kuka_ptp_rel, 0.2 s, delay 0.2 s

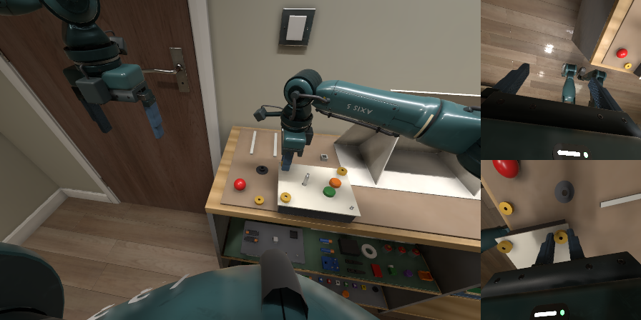R joints 90 19 -89 84 -90 91 154, 495 -52 73, -1 0 -100, 100 0 -1, 24. L joints -23 130 33 111 125 -80 38, 393 289 217, 0 0 -100, 0 -100 0, 110. Torso joints 306. Base. Camera 110 13 438, 71 12 -69, 16 -99 0

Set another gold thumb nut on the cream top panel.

R: PTP_REL {A1 0.00, A2 0.00, A3 0.01, A4 0.01, A5 0.01, A6 -0.03, A7 0.09}
R: GRIP(39.0)
L: PTP_REL {A1 0.01, A2 -0.06, A3 -0.03, A4 0.00, A5 -0.03, A6 -0.01, A7 -0.04}
